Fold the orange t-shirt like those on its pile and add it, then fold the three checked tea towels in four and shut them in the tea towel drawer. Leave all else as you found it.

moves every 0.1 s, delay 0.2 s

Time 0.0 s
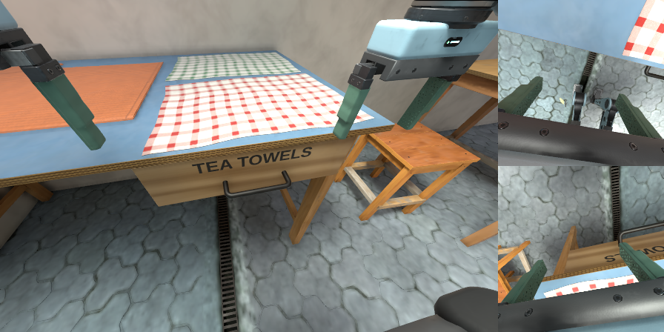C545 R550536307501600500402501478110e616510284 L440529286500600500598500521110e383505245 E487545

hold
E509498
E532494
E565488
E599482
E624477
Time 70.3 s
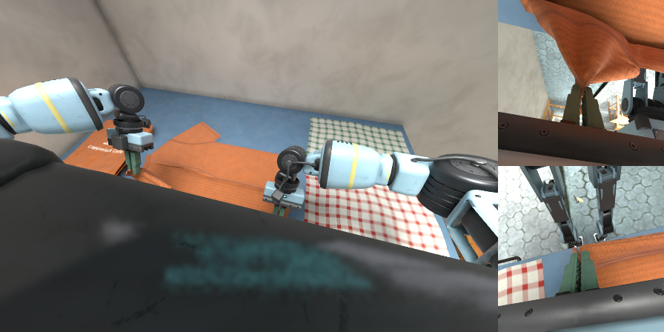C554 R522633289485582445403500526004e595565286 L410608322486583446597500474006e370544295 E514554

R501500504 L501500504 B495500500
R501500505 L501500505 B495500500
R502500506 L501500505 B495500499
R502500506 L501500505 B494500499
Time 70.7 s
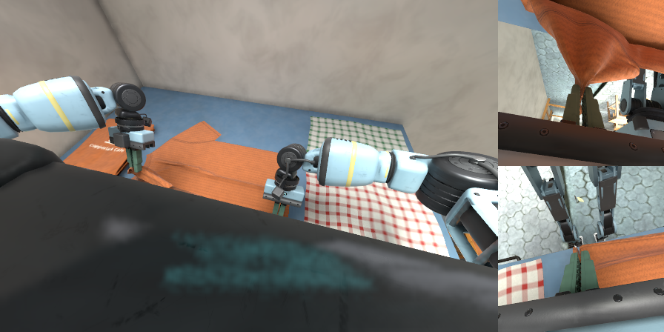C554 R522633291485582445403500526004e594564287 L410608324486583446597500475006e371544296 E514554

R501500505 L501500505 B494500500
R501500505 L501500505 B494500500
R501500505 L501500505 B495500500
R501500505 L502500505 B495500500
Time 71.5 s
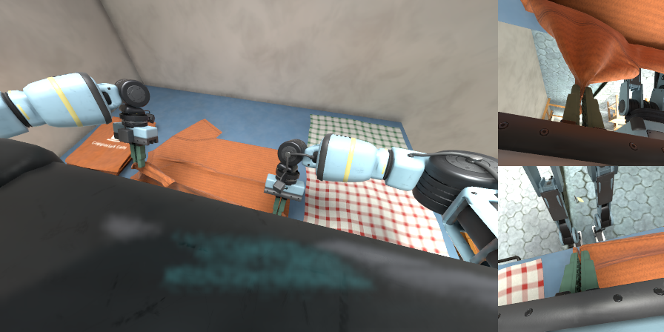C554 R523633296485582445403500526004e593564287 L411608329486583446597500475006e374544299 E514554

R501501504 L501500504 B496500500
R501500503 L501500504 B496500500
R501500504 L501500504 B496500500
R501500504 L501500503 B497500500
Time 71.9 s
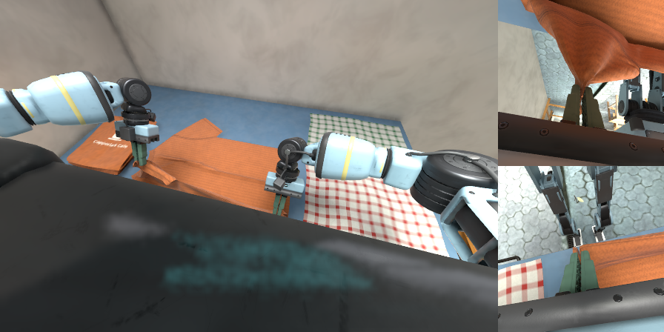C554 R524633298485582445403500526004e592564288 L412608330486583446597500475006e375544300 E514554

L500500503 B497500499
R501500502 L500500503 B497500500
R501500502 L501500502
R500500502 B498500500
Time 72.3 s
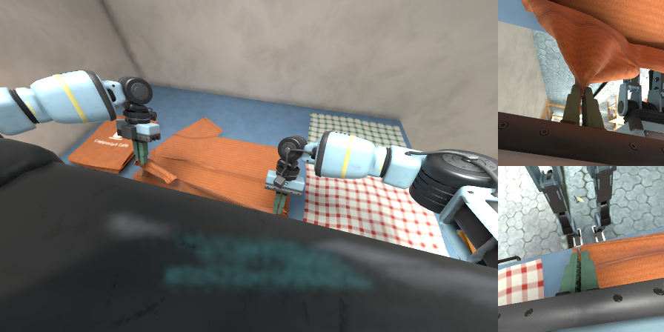C554 R524633299485582445403500526004e591564288 L412608332486583446597500475006e376544301 E514554

R500500502 L501500502
hold
hold
hold
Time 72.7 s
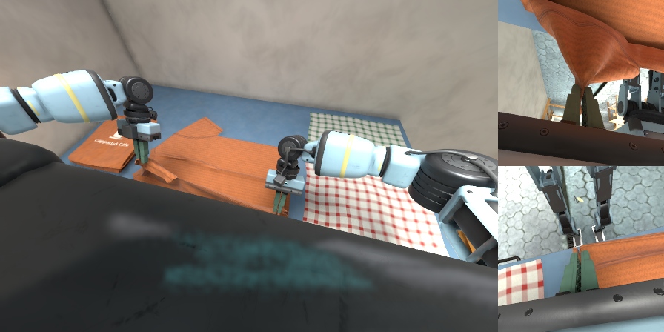C554 R524633300485582445403500526004e591564288 L412608332486583446597500475006e376544302 E514554

hold
hold
R499500497501500500500 L498500493
R498499493502500500500 L496500485501500500500
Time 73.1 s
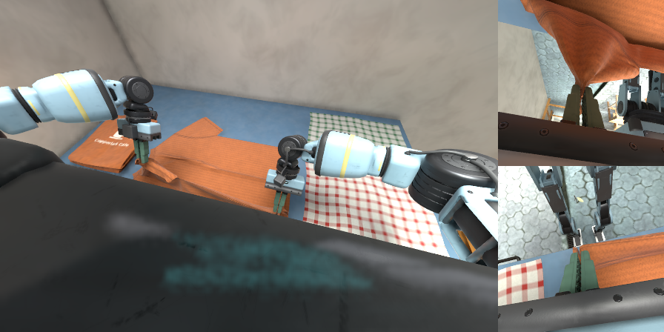C554 R524633300485582445403500526004e591564288 L412608333486583446597500475006e376544302 E514554

R498499490503500499500 L494500478502500499500
R497499488504500499500 L493500473503500499500
R497500487504500499500 L493501471503500500500
R497500487504500499500 L493501471502500500500
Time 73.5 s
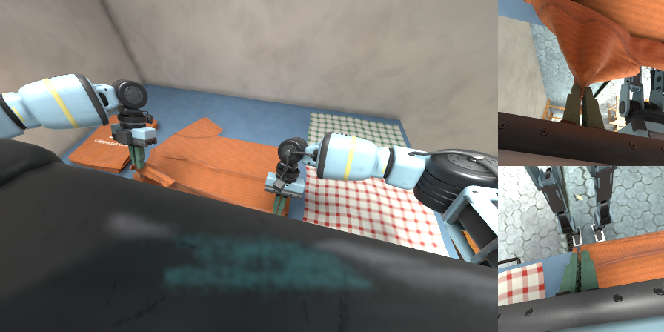C554 R524633297486584448403500526004e593564287 L410608326487584448597500474006e372544297 E514554

R497500487504500499500 L493501472502500499500
R497500487504500499500 L493501472502500499500
R497501487504500499500 L493502473503500499500
R497502487504499499500 L493504473504500499500
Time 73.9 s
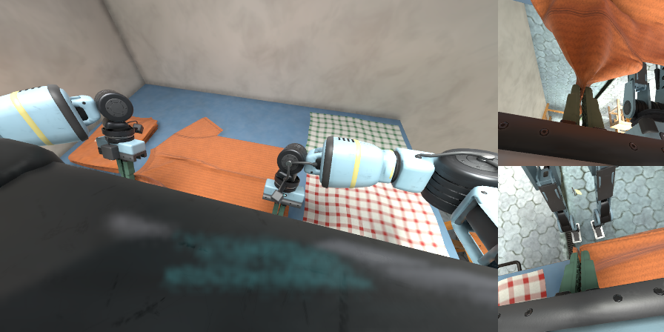C554 R522633291487588453403500526004e595562286 L407609313487586451597500474006e365544286 E514554

R497503487505499499500 L493508473504500499500
R497505488505500498500 L493512474504500499500
R497506488504500498500 L493515475504500499500
R497507488504500499500 L493517475504500499500
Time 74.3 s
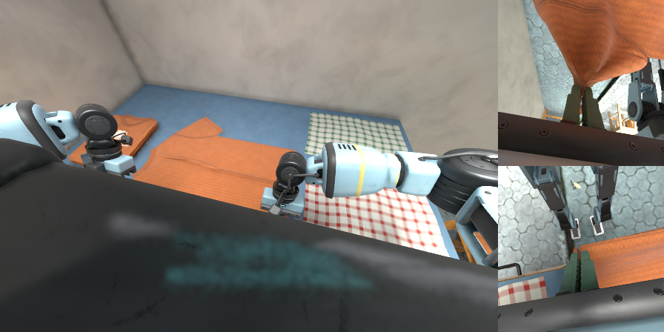C554 R521634286489591460403500525004e596562286 L404612302488589457597500474006e359544274 E514554

R497508489505500499500 L494517477504500498500
R497508490505500499500 L495518478505500498500e495501473
R497509490505500499500 L494520479505500499500
R497509490505500499500 L494521480506500499500
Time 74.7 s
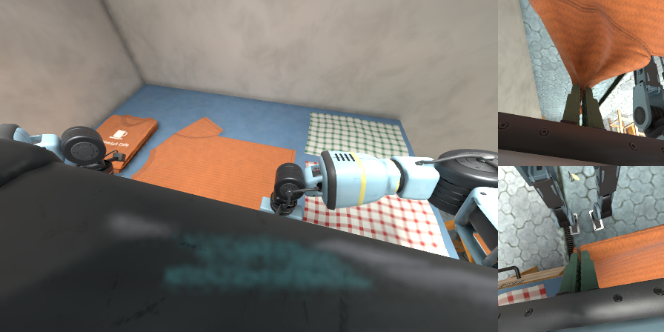C554 R520637281491594466403500525004e596562286 L402619291490592462597500474006e356544262 E514554

R498510491505500499500 L495523481506500498500
R498511491505500498500e494501502 L496524483506500498500
R498511493505500498500 L496525485505500499500
R498511494505500499500 L497526487505500499500
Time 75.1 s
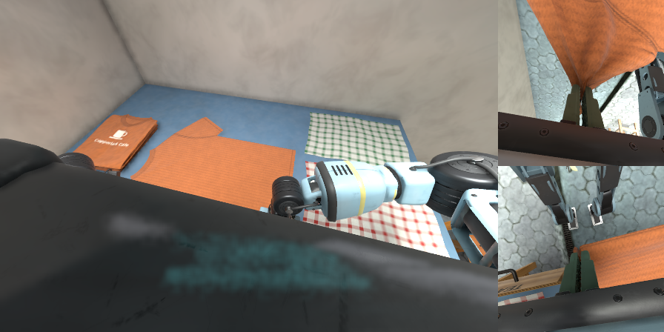C554 R518641277493596473403500526004e595564286 L399628283492595470597500475006e354543252 E514554

R499512494504500499500 L497527489506500498500e500500493
R499512496504500499500 L498527491506500498500e499498498
R499513497505500499500 L498528492506500498500e500496508
R499513497505500499500 L499528494506500499500e501498516
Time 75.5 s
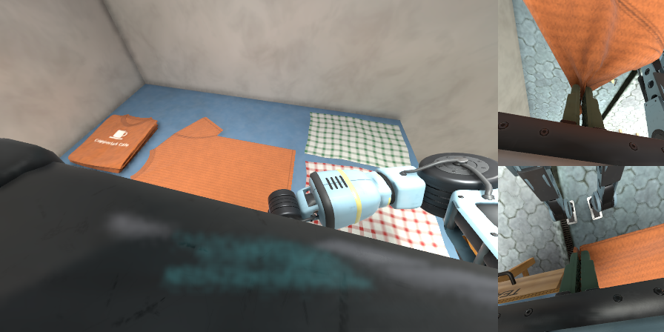C554 R518646274495598480403500526004e592566287 L398640278494597478597500475006e354542248 E514554

R499510498504500499500 L499523496505500499500e502500516
R500507499503499499500 L500516498
R500504499 L500508499501500499500
L500502500
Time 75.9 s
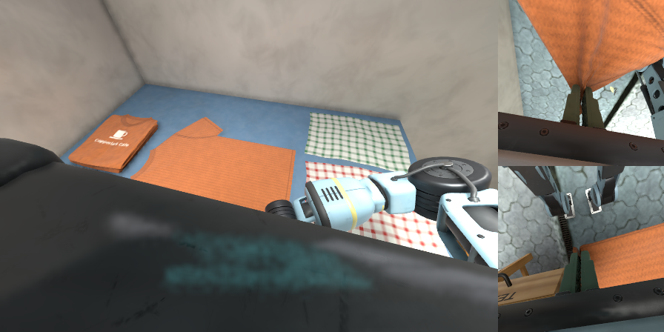C554 R517651273496599486403500526004e590568287 L398651275496599486597500475006e355541253 E514554

hold
hold
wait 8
R500497500499500500500 L500493501499500501500
R501493501498501501500 L501484502497500501500
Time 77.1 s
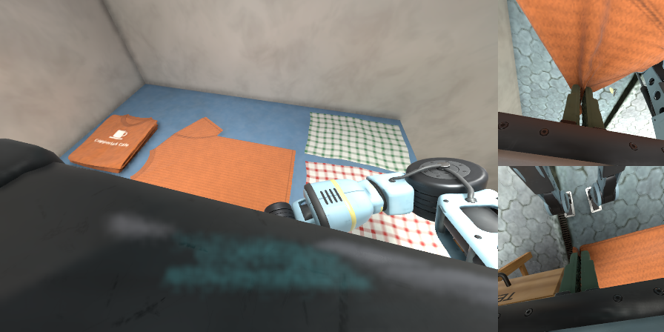C554 R517652273496599487403500525004e590569287 L398652275497599486597500475006e355542255 E514554

R501490502496501501500 L502476504496500501500
R501489503495500501500 L502472506495500502500
R501488504495500501500 L502471507494500502500
R501488505496500501500 L502473509493500502500
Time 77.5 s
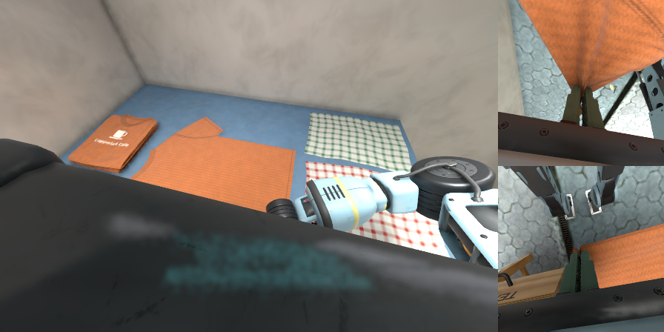C554 R517649274495599484403500526004e591568287 L398646276495598483597500475006e354540252 E514554

R502489506496500501500 L503473512493500502500
R502490507495500501500 L504473515493500502500
R502490508495500501500 L505474517494500502500
R502490508496500501500 L505476519494500502500
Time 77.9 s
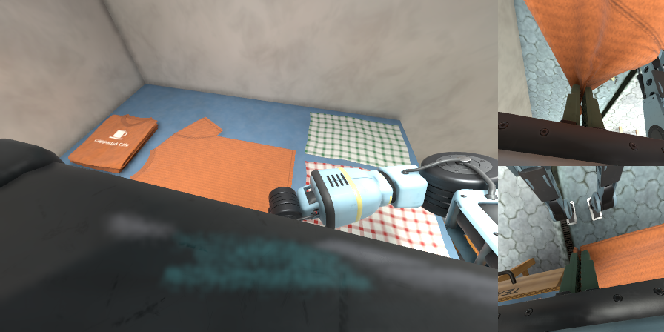C554 R518644275494597477403500526004e593565287 L399633280493596474597501474006e354539252 E514554

R503492509496500501500 L505479520493500501500
R503494510495500501500 L506481522494500501500
R502494511495500501500 L506482523495500502500
R502495511496500502500 L507483525495500502500
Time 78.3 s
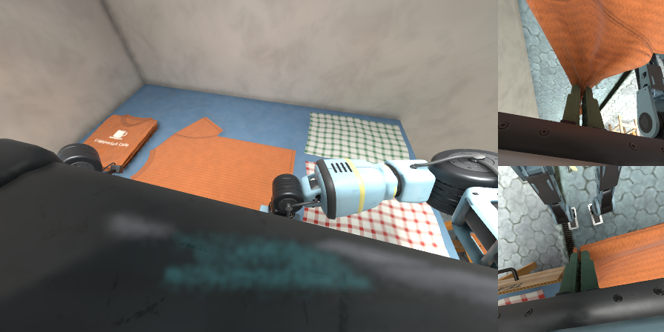C554 R519640279492595471403500526004e595563287 L401623288490593465597500474006e355541259 E514554

R503496512496500501500 L507485526495500501500
R504497512496500501500 L507487527495500501500
R503498512496500501500e499497501 L507491528496500501500
R503499512496500501500 L508495528496500501500
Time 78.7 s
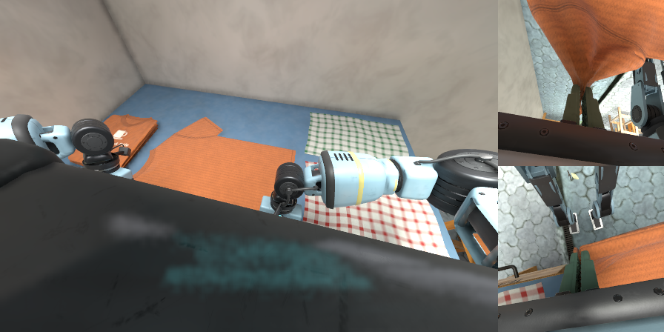C554 R520638284490593464403500526004e596562286 L404615298488590458597500474006e358544270 E514554

R503500513496500501500 L508497529497500501500
R503501512496500501500 L507499530498500501500e514503528
R503502512496500501500 L508500530498500501500
R503502512496500501500 L508500530
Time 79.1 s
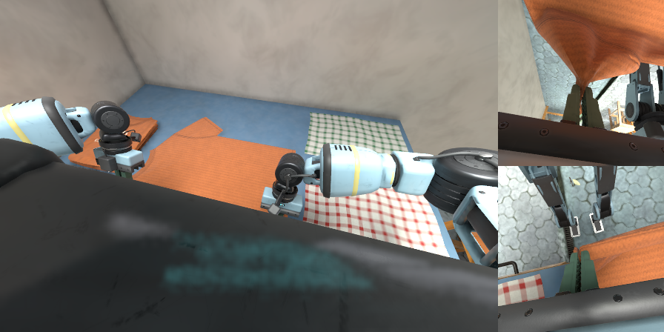C554 R522638289489590459403500526004e595562287 L407613311487587452597500474006e363547283 E514554

R503502512496500502500 L508500529499500501500
R503503511496500501500 L507501528498500501500
R503505510496500501500 L507505528498500501500
R503506510496499501500 L507509528498500501500
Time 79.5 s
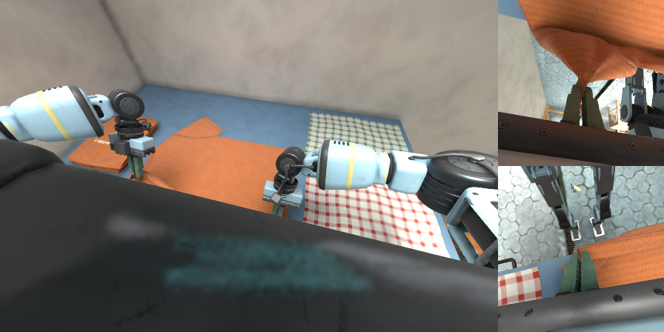C554 R523638294487587453404500526004e594564287 L410612323486586450597500474006e370548294 E514554

R502507510495500501500 L507513527
R502507509495500501500 L507515526499500500500
R502507508496500501500 L506517525499500500500
R502507507496500501500 L506518524e524507519
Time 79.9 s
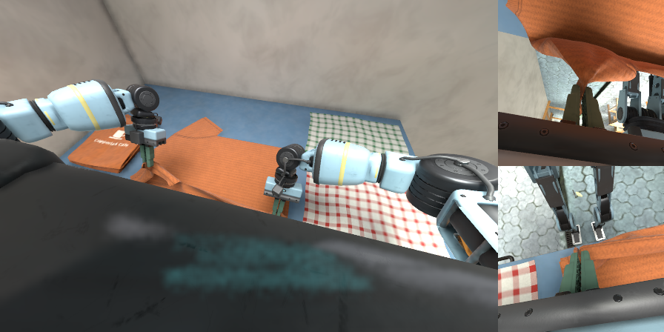C554 R524640298486584447403500526004e590567287 L413616335485584447597501474006e378551303 E514554

R502507506495500501500 L506520523e524507517
R502508505495500501500 L506522522
R501509504495500502500 L505526518
R501507504495500502500 L504526516
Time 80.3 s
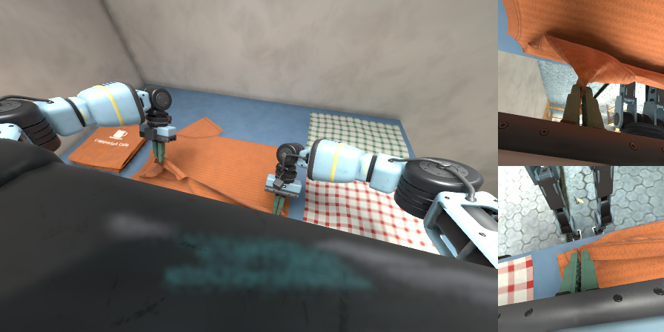C554 R525643302484580441403500526004e586570288 L416624346486583446597500475006e389554312 E514554

R500507502494500501500 L503527514
R500507501494500501500 L502529512502500500500
R500506500494499501500 L501530508
R500505499494500502500 L501529504502501500500
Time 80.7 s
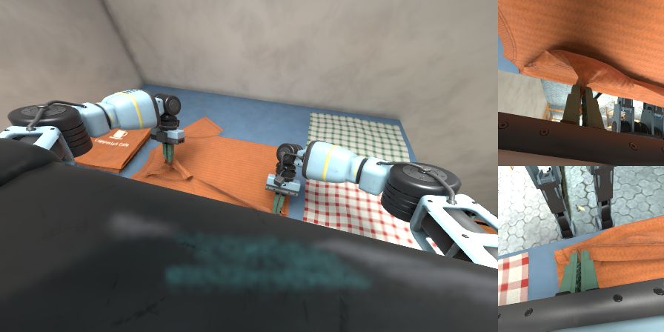C554 R525647304482574435404500526004e581574288 L418635353486583446597500475006e399561317 E514554

R499504498496500501500 L501524501502501500500
R500503498497500501500 L500516500502500500500
L500508500
hold
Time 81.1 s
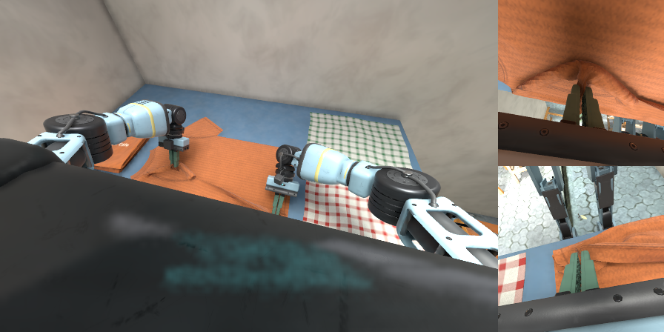C554 R525649303481568429403500526004e577578287 L419647355486584448597501474006e405567318 E514554

hold
hold
R500500500
hold
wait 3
